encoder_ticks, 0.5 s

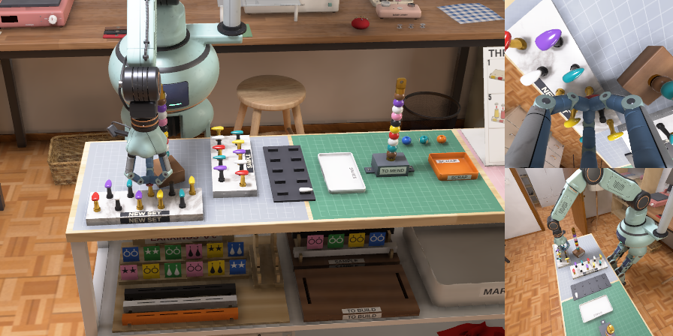R joints 2 45 84 0 44 -123, 562 -19 58, -1 0 -100, -51 86 0, 0, tips 0 -5 131, 5 3 132, -6 3 132. Torso joints 287. Base. Camera 1926 93 965, -84 8 -54, 8 100 1
2069,2563,3000,2051,2553,653,0,0,-5,131,5,3,132,-6,3,132,287,0,0,2048

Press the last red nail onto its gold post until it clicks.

2069,2587,2991,2051,2541,653,23,0,14,115,-20,-12,103,19,-12,102,287,0,0,2048
